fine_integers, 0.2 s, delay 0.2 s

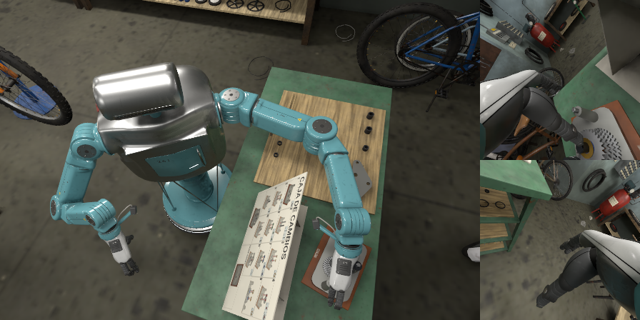R 425 -226 17, -10 0 -100, 100 0 -10, 96, tips 15 -12 123, 21 106 124, 4 106 125. L 705 375 142, 12 8 -99, -87 48 -7, 96, tips 16 10 124, 24 -103 125, 7 -102 126. Base. Camera 741 138 1026, -49 8 -87, 26 96 -6
42493,-22628,1676,-21717,-21713,1058,9600,1501,-1200,12308,2122,10562,12426,403,10631,12533,70476,37505,14188,-15306,25724,103,9600,1552,1017,12370,2370,-10316,12518,662,-10240,12556,0,0,0

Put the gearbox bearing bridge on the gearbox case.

42478,-22630,1700,-21720,-21723,1030,9600,1500,-1198,12309,2123,10560,12426,403,10630,12534,67737,41601,16642,-17955,24241,253,8758,1529,356,12512,2350,-9867,12563,658,-9878,12552,4,-9,1
